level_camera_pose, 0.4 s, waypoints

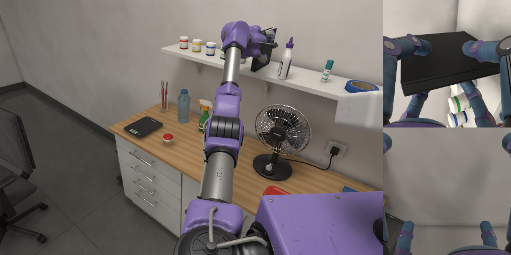R 959 175 686, 57 50 65, 75 -1 -66, 195, tips 0 -110 179, 109 0 179, 0 109 179, -109 0 179. L 316 271 1097, 57 34 75, 44 65 -63, 72, tips 0 45 179, 46 0 179, 0 -46 179, -46 0 179. Camera 883, 2 54 84, 100 -4 0
R740544422557550565575499434195t500500500i500500500m500500500r500500500 L579568524557534575544565437072t500500500i500500500m500500500r500500500

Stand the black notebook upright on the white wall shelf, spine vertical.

L564563504557534575544564437072t500501500i500501499
